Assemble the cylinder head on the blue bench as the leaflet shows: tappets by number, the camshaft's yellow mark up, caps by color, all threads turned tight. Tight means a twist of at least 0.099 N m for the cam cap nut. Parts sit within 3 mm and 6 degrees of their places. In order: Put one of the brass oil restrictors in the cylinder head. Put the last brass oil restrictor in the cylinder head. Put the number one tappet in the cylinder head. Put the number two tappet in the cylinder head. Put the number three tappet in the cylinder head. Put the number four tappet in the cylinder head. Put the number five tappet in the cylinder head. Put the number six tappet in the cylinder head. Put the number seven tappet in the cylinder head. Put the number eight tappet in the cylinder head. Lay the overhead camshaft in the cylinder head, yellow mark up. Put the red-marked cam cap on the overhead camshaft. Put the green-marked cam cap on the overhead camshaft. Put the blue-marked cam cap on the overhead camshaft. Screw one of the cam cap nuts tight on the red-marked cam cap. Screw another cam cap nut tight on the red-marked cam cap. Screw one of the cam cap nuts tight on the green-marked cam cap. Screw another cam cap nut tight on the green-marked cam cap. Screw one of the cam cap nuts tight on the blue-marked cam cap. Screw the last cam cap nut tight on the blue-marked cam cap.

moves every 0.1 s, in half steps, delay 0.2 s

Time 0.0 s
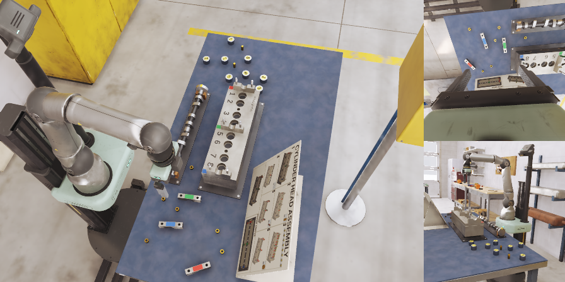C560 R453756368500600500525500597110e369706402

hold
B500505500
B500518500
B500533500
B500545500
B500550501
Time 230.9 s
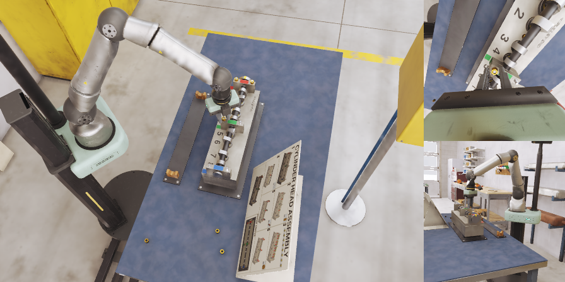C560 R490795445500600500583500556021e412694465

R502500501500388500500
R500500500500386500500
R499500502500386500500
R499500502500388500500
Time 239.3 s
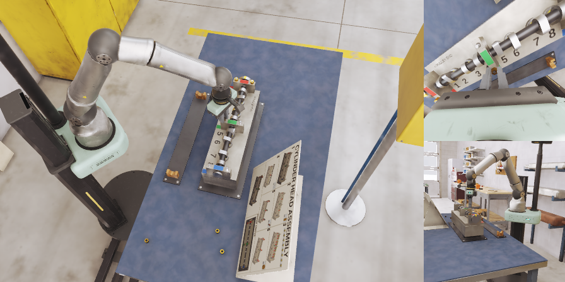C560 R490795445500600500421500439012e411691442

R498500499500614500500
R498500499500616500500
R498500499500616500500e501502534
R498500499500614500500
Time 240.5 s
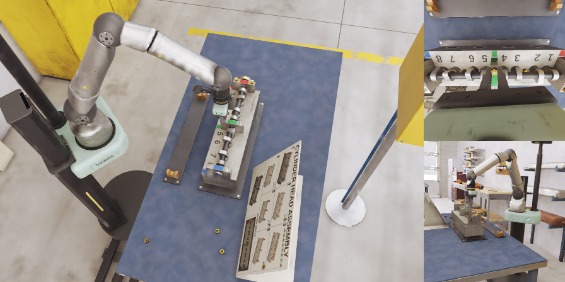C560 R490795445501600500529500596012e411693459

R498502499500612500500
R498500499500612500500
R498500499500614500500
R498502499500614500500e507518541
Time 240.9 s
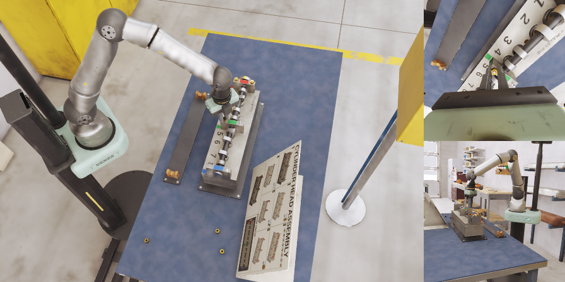C560 R490795445500600499596500530012e412695467

R498502499500612500500
R498502499500612500500
R498502499500614500500
R498500499500588500500
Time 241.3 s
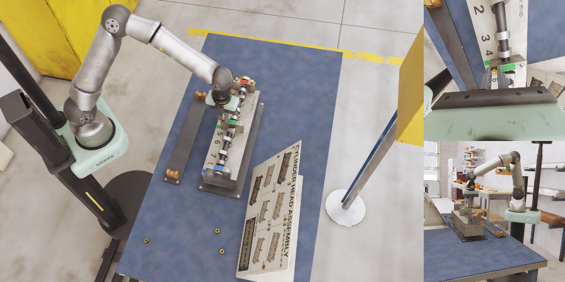C560 R490795445500600500584500446012e413699475

R498500499500540500500
R498500499500510500500
hold
hold
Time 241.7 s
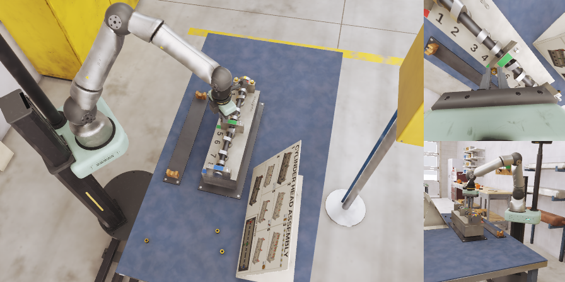C560 R490795445500600500556500417012e414701479

R498500499499498502510
R498500499499498502509
hold
R500500500500500500500
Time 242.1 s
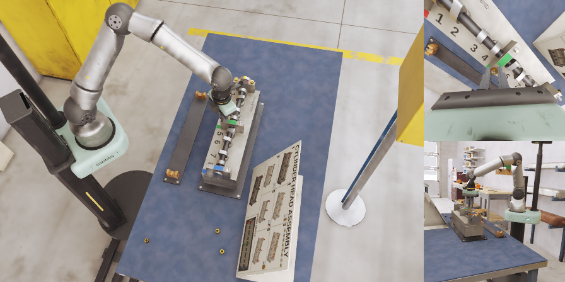C560 R490795445500600500556500417021e414701479

R500500500500474500500
R500500500500428500500
R501500498500396500500
R500500500500386500500
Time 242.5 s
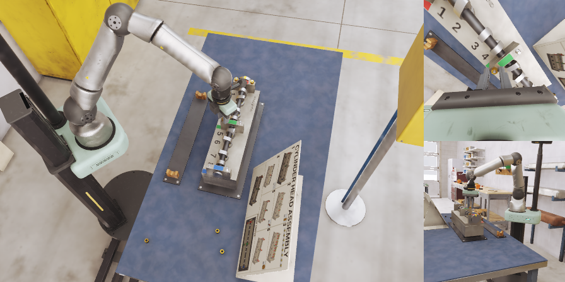C560 R490795445500600500575500434021e413699477

R502500501500386500500
R500500500500388500500
R500500500500388500500
R500500500500386500500
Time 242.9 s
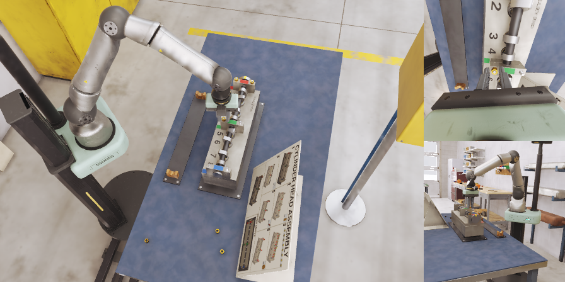C560 R490795445500600499599500515021e412696468

R500500500499388502500
R500500500499388502500e500494478
R500500500500386500500
R500500500500386500500
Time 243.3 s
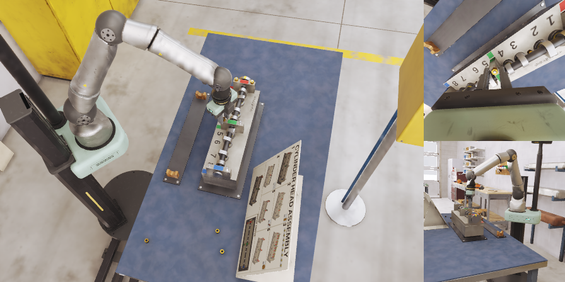C560 R490795445500600499552501585021e412694462

R500498500500388500500
R500500500499388502500
R500500500499386502500
R500500500500388500500
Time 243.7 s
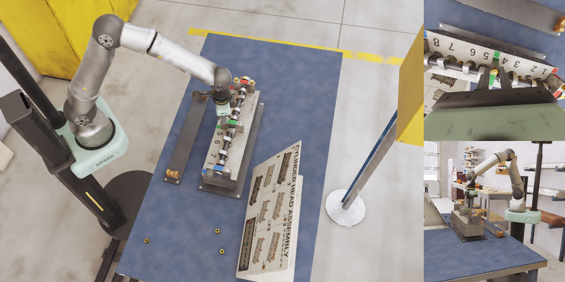C560 R490795445500600499468501595021e411692455

R500500500500388500500
R500500500500386500500
R500500500499386502500
R500500500499388502500
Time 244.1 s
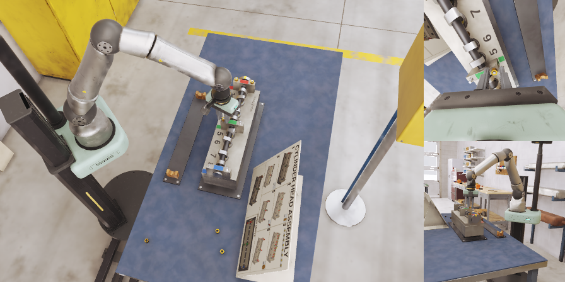C560 R490795445500600499411501546021e411692451

R500500500500388500500
R500500500500388500500
R500500500500386500500
R500502500502386501500
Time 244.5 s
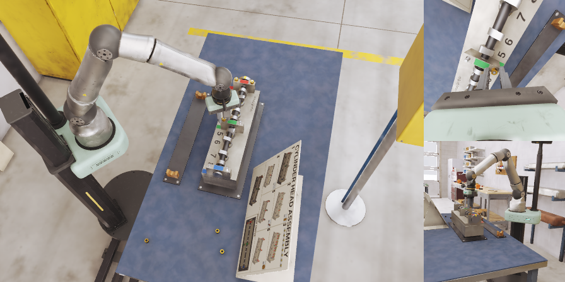C560 R490795445500600499412500452021e411691443

R500500500502414501479
R500498500500460500500
hold
hold
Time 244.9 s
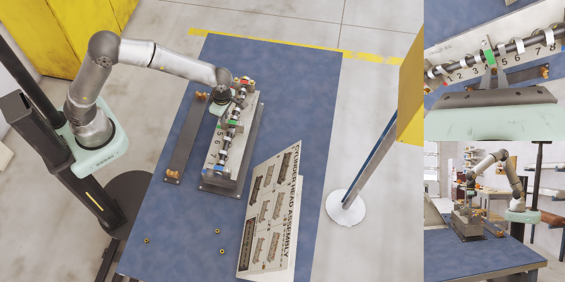C560 R490795445500600500456500410012e411692439

R498500499500526500500
R498500499500572500500
R498500499500606500500
R498500499500616500500
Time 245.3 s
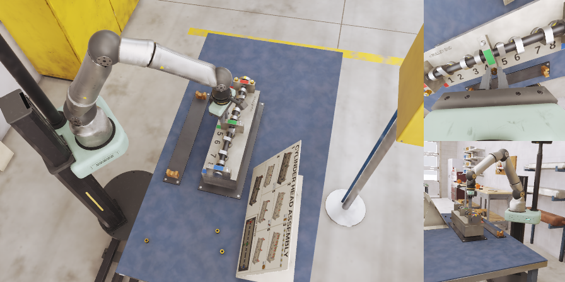C560 R490795445500600500436500423012e411692441

R498500499500614500500
R498500499500612500500e500500533
R498500499500612500500
R500500500500614500500
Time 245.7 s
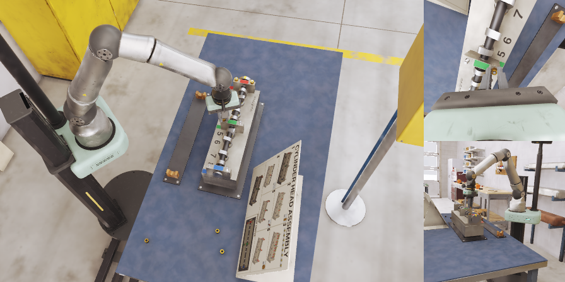C560 R490795445500600500401500490012e411691445

R500500500500614500500
R500500500500614500500
R500500500500612500500
R500500500500612500500
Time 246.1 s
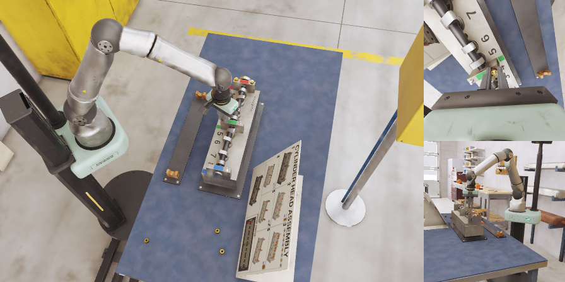C560 R490795445500600500437500578012e411692453

R500500500500614500500
R501500498500614500500
R501500498500612500500
R501500498500612500500
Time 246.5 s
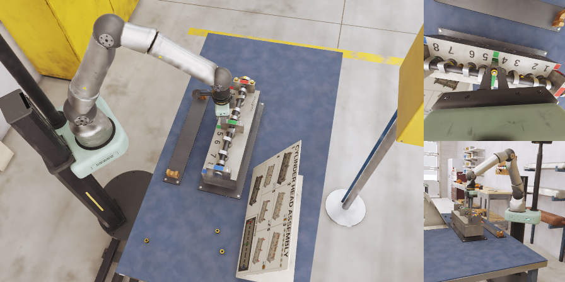C560 R490795445500600500519500598012e412693459

R501500498500614500500
R501500498498614499500
R499500497498612499500
R499500497500612500500e503514539
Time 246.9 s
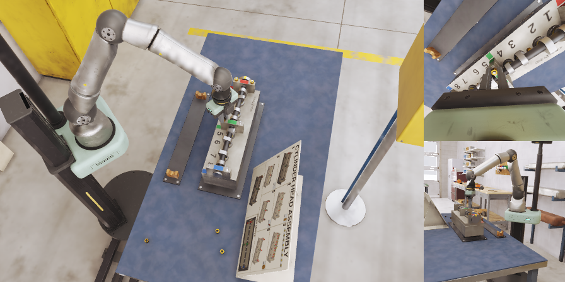C560 R490795445500600500587500549012e412695465

R499500497500614500500
R499500497498614499500
R499500497498612499500
R499500497500612500500
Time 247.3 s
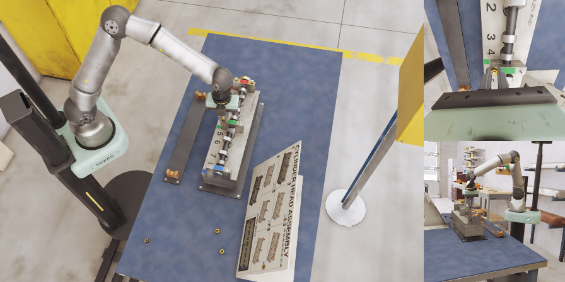C560 R490795445500600500594500465012e413698474

R499500497500588500500
R499500497499542502500
hold
hold
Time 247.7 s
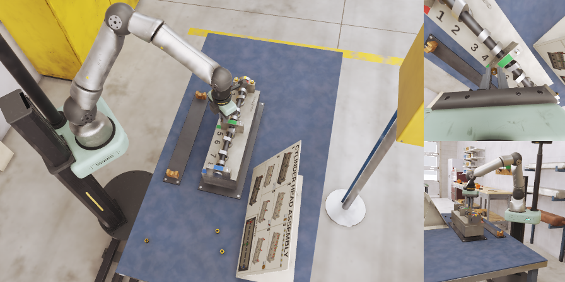C560 R490795445500600500556500417012e414701479

R498500499498498499510
R498500499498498499509
hold
R500500500
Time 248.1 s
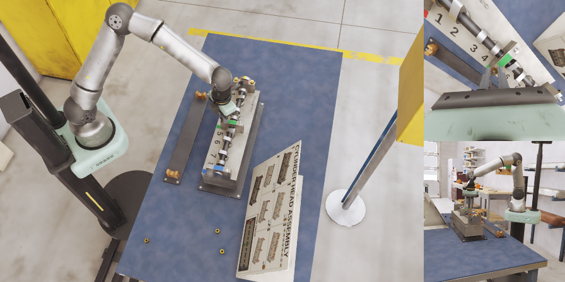C560 R490795445500600500556499417021e414701479

R500500500500492500500
R500500500500454500500
R500500500499412502500
R500500500499394502500
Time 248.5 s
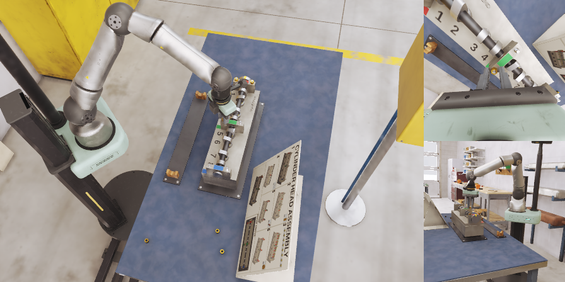C560 R490795445500600499568499427021e413700478

R500500500502392501500
R500500500502392501500
R500500500500392500500
R500500500500392500500
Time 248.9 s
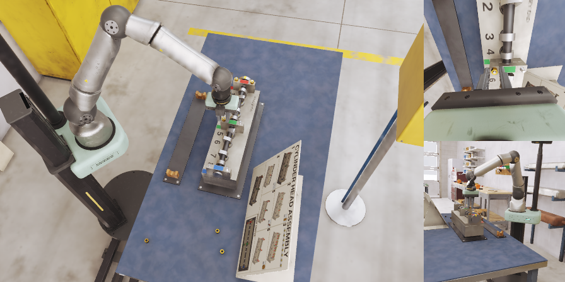C560 R490795445500600500600500501021e413696469

R500498500500392500500
R500500500500392500500
R500500500500392500500
R500500500499392502500e500496478
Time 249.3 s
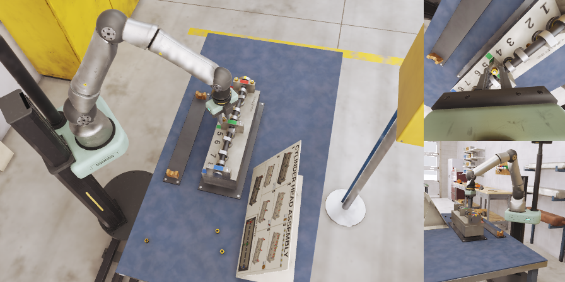C560 R490795445500600500567500575021e412694462

R500500500499392502500
R500500500500392500500
R499500497500392500500
R500500500500390500500
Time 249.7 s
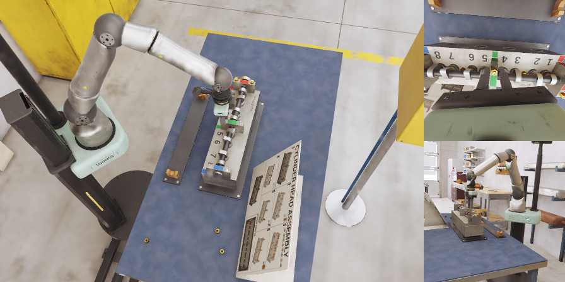C560 R490795445500600500490500599021e411693456

R501500503500392500500
R500500500500392500500
R498500499499392502500
R500500500499392502500
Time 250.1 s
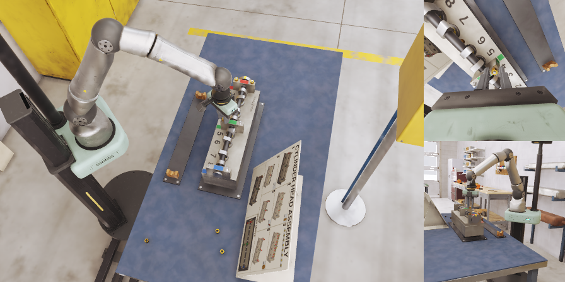C560 R490795445500600500419500558021e411692451

R500500500500400500479
R501500498500438500500
R500498500500478500500
hold
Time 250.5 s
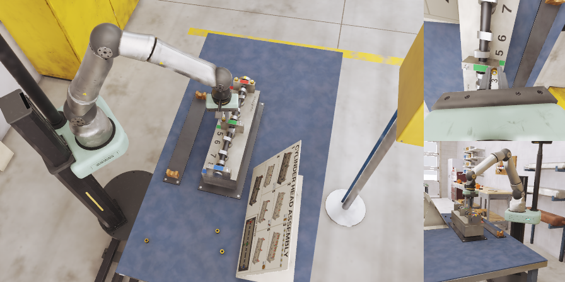C560 R490795445500600499400500494012e411692446

R500498500500508500500
R500500500500546500500
R500500500500586500500
R500500500500602500500
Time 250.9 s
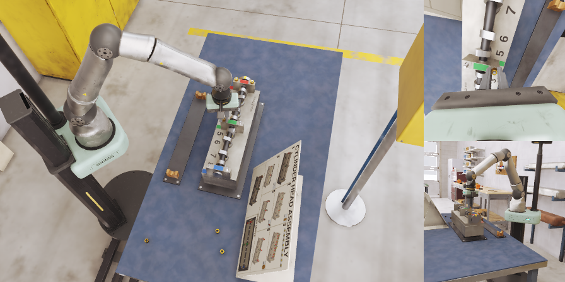C560 R490795445500600499400500508012e411692447

R500500500500606500500
R500500500500606500500
R500500500500606500500e500502531
R500500500501606498500
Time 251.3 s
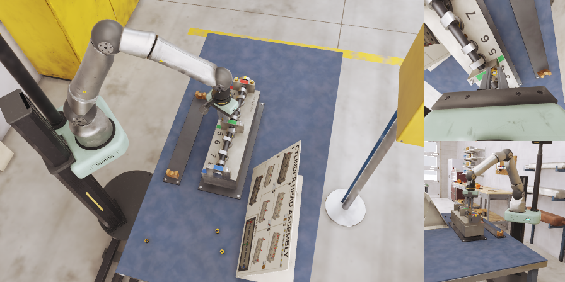C560 R490795445500600500436500577012e411692452

R500500500500604500500
R501500498500604500500
R501500498500606500500
R501500498498606499500
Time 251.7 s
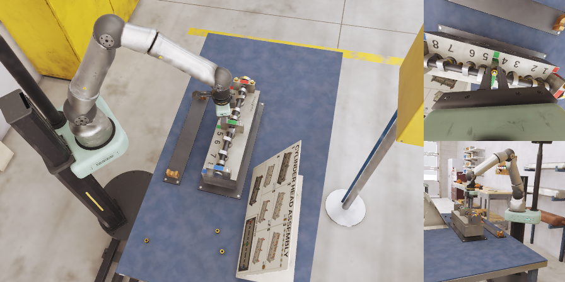C560 R490795445500600500512500599012e412693458

R501500498498604499500
R501500498500606500500
R501500498500606500500
R499500497498604499500
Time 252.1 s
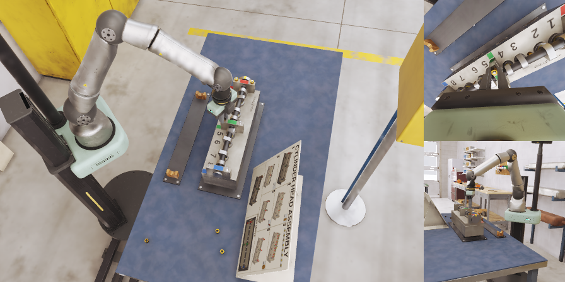C560 R490795445500600500581500559012e412694464

R499500497498606499500
R499500497500606500500e503516539
R499500497500604500500
R499500497498604499500
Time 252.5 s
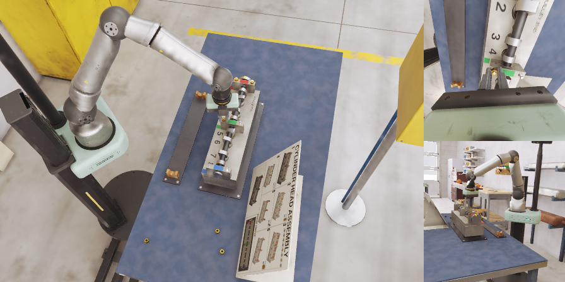C560 R490795445500600500598500482012e413697472

R499500497498604499500
R499500497498590499500
R499500497498574499500
R499500497500562500500
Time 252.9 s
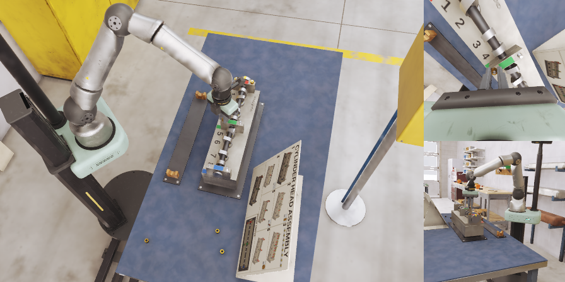C560 R490795445500600500559500420012e414701479

R498500499500552500500
R498500499500544500500
R500500500498534499500
R501500498500520500500
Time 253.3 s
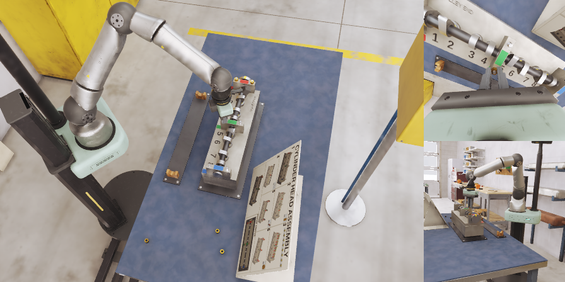C560 R490795445500600500523500403013e414703483

hold
hold
R500500500498500499510
R500500500498500499508
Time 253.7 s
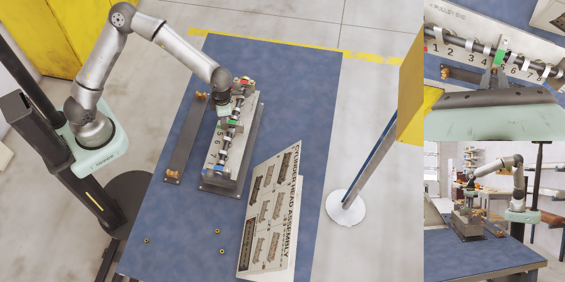C560 R490795445500600500514500401013e415704484

hold
hold
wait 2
R500482496500496500500
R499464488499486502500
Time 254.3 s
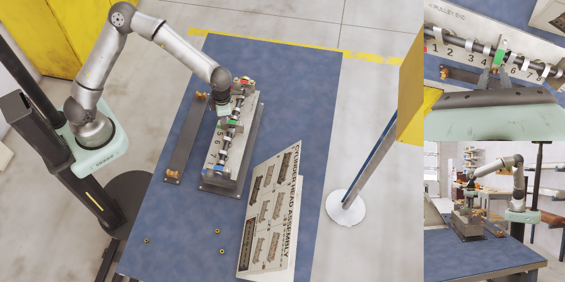C560 R490795445501600499514499401021e414704484

R496468467501462503500
R496482440502436501500
R495490413500418500500
R493494399500408500510
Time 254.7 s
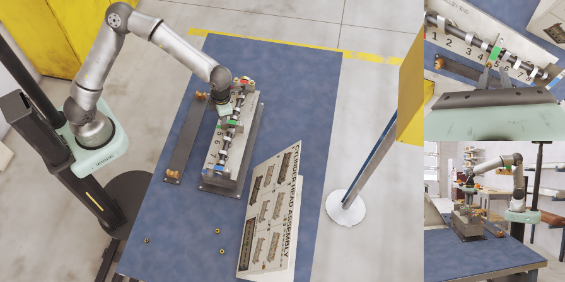C560 R489789437500600500542500409021e414700477

R492498396500404500500
R492498392500404500500
R490498391500406500500
R492500392500406500500
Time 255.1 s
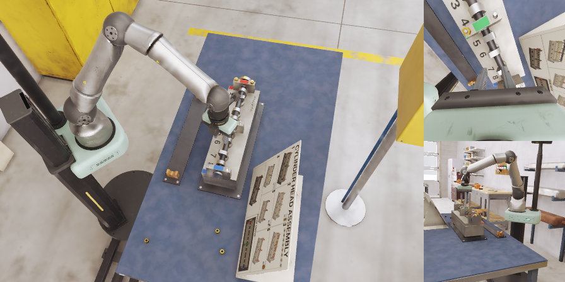C560 R487789414500600500591500459031e417697460

R491502394500404500500
R491504394500402500500
R492508396500398500500
R492516401500396500500e515518432
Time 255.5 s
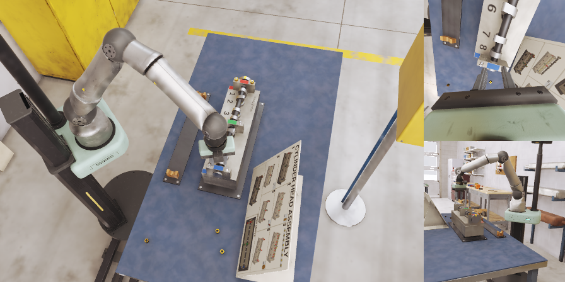C560 R485789390500600500595500531031e419697443

R492524410498396499500
R494532420498398499500
R493538426500406500500
R495548431500422500500
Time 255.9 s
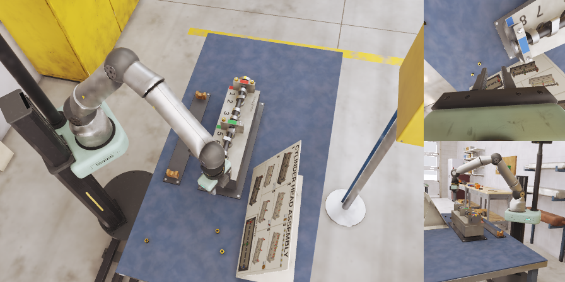C560 R484794370500600500544500590031e422702427

R495566436498456499500
R496582443498486499500
R498592457
R498592472
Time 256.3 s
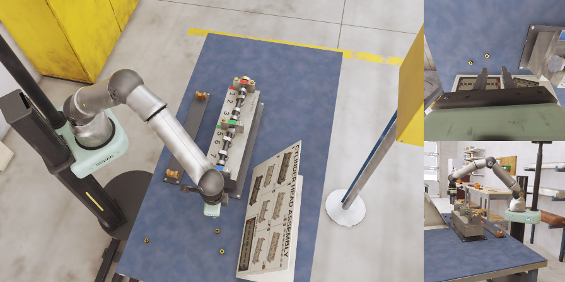C560 R483808355500600500508500600031e426710414

R497578483
R499562493
R501544498500500500500
R500526500
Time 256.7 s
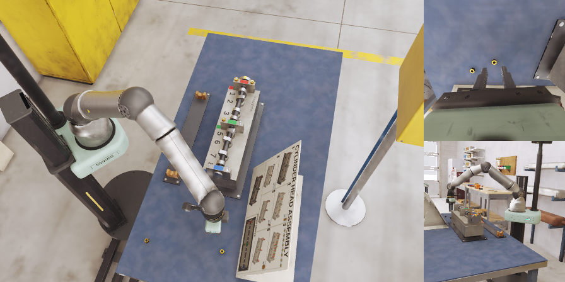C560 R482824351500600500508500600031e430718409

R500512500
hold
hold
hold
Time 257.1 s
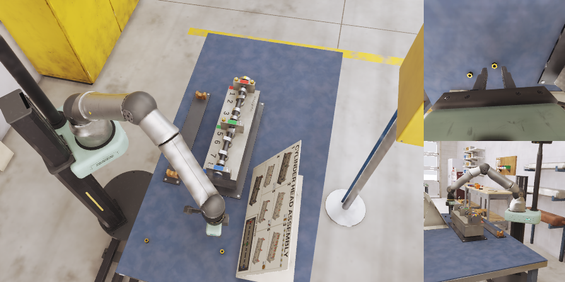C560 R483830351500600500508500600031e432721408

hold
R500522500500502500500
R500542500500504500500
R500540500
R500524500
R500512500
